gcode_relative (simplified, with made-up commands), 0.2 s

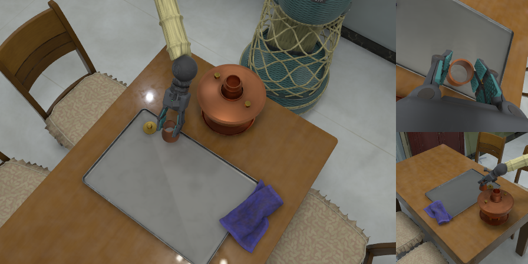R 884 -471 918, 63 -13 -76, -20 -98 0, 51. Camera 1433 -250 2181, -40 -8 -91, -21 98 0

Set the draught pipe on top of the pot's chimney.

G91 G1 X-14.2 Y19.3 Z41.8 A0.0 B-0.1 C-1.3 S41.1
